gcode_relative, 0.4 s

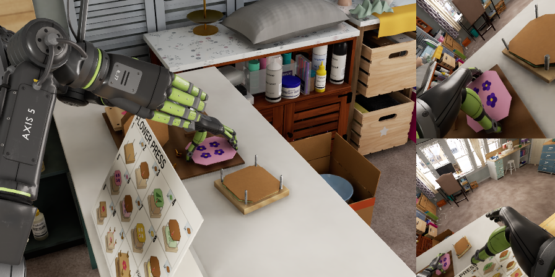R 412 -240 479, 38 68 -63, 82 -56 -11, 96, tips 15 -12 123, 21 106 124, 4 106 125, -13 107 122, -28 104 102. L 557 241 15, 2 2 -100, -98 -19 -2, 96, tips 16 22 117, 21 -116 118, 4 -115 120, -13 -114 118, -28 -108 100. Base. Camera 357 -999 870, 13 83 -54, 98 -17 -4

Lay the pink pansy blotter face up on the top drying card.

T2 G91 G1 X0.2 Y-3.9 Z31.7 A-0.4 B0.3 C-1.0 S96.0
